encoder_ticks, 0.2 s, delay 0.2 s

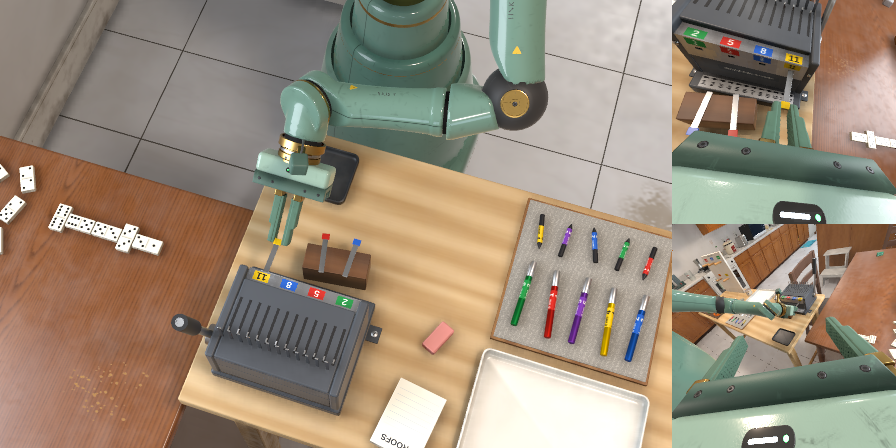R joints 27 31 -6 136 -122 92 -38, 379 -97 383, 27 90 -33, 95 -31 -9, 110. L joints 32 42 -54 101 23 -95 -64, 524 327 82, 65 43 -62, 55 -84 0, 11. Torso joints 406. Camera 786 836 1361, -24 -34 -91, -79 62 -2
2357,2400,1984,3594,664,3089,1616,110,2407,2522,1433,3202,2314,966,1317,11,406

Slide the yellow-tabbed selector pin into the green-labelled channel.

2358,2400,1983,3595,663,3089,1617,110,2378,2533,1438,3248,2313,933,1339,0,406
